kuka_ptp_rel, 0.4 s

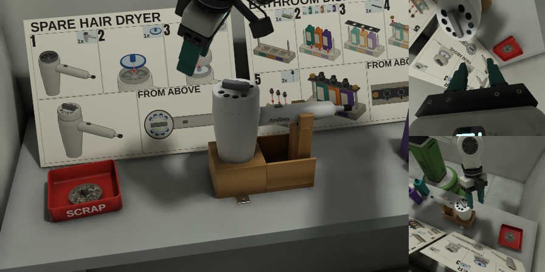R joints 120 104 -99 138 66 -68 55, 572 -414 272, 23 -37 -90, 52 83 -21, 44. Torso joints 411. Camera 637 367 643, -8 -82 -56, -99 12 -4

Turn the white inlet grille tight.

PTP_REL {A1 -1.86, A2 -1.79, A3 -2.27, A4 1.64, A5 -11.41, A6 -1.61, A7 6.38}
